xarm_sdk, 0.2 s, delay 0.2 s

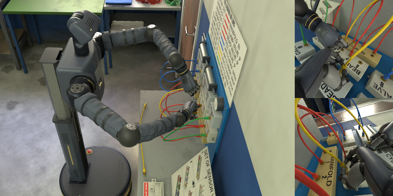R 640 -89 1041, 65 29 -71, -4 94 34, 2, tips 17 34 106, 19 58 108, 6 45 63, -10 43 55, -22 42 50. L 639 -5 1145, 70 39 -60, -2 85 53, 1, tips 18 -35 106, 19 -58 108, 6 -45 62, -10 -43 56, -22 -42 51. Base. Camera 407 -1213 2197, -2 73 -68, 100 4 1
right.set_servo_cartesian([640.3, -89.4, 1040.8, 154.3, 38.4, 166.1])
right.set_gripper_position(22)
right.move_thumb(17.5, 33.8, 106.4)
right.move_index(18.6, 57.9, 108.3)
right.move_middle(6.4, 44.7, 62.7)
right.move_ring(-10.1, 43.5, 55.4)
right.move_little(-22.2, 42.4, 50.3)
left.set_servo_cartesian([638.9, -4.9, 1145.2, 138.7, 36.8, 153.3])
left.set_gripper_position(12)
left.move_thumb(18.4, -35.1, 105.8)
left.move_index(18.8, -57.8, 108.2)
left.move_middle(6.4, -45.1, 62.5)
left.move_ring(-10.2, -43.4, 55.9)
left.move_little(-21.9, -41.6, 50.9)
base.move(0.0, 0.0, 0.0)

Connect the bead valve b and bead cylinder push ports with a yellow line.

right.set_servo_cartesian([641.0, -89.9, 1040.2, 154.3, 38.3, 166.1])
right.set_gripper_position(0)
right.move_thumb(18.5, 43.0, 102.3)
right.move_index(20.4, 47.9, 102.3)
right.move_middle(6.3, 44.7, 62.8)
right.move_ring(-10.7, 43.3, 55.6)
right.move_little(-21.9, 42.4, 50.4)
left.set_servo_cartesian([636.0, -5.3, 1156.6, 140.8, 33.4, 156.5])
left.set_gripper_position(0)
left.move_thumb(19.4, -43.1, 102.8)
left.move_index(20.8, -47.8, 101.2)
left.move_middle(6.4, -45.1, 61.5)
left.move_ring(-10.7, -43.7, 55.3)
left.move_little(-21.9, -42.6, 49.9)
